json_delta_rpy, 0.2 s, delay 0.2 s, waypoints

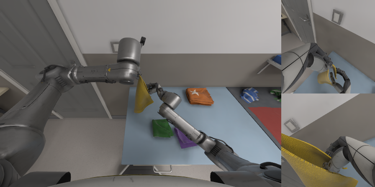R 619 -39 1002, 30 83 -46, 94 -34 0, 26, tips 15 30 134, 25 71 135, 7 72 135, -12 72 132. L 584 7 1168, 32 -53 -78, -54 -78 31, 0, tips 18 -48 134, 25 -57 135, 7 -56 135, -11 -51 131. Base. Head 0 48. Camera 135 -1 1497, 67 0 -75, 0 -100 0

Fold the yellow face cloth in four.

{"right": {"position": {"x": -0.2, "y": 1.0, "z": 0.3}, "rotation": {"roll": 0.0, "pitch": 0.9, "yaw": -0.1}, "thumb": {"thumb_x": 0.1, "thumb_y": 0.0, "thumb_z": -0.2}, "index": {"index_x": 0.0, "index_y": 0.1, "index_z": 0.0}, "middle": {"middle_x": 0.0, "middle_y": 0.2, "middle_z": 0.2}, "ring": {"ring_x": 0.0, "ring_y": 0.1, "ring_z": 0.0}}, "left": {"position": {"x": -0.3, "y": -0.5, "z": -0.1}, "thumb": {"thumb_x": 1.1, "thumb_y": -17.2, "thumb_z": -7.7}, "index": {"index_x": -2.1, "index_y": 10.2, "index_z": -3.9}, "middle": {"middle_x": -0.7, "middle_y": 5.1, "middle_z": -2.2}, "ring": {"ring_x": 0.0, "ring_y": -0.5, "ring_z": -0.3}}, "base": {"forward": 0.5, "left": 0.3, "turn_left": 0.0}}
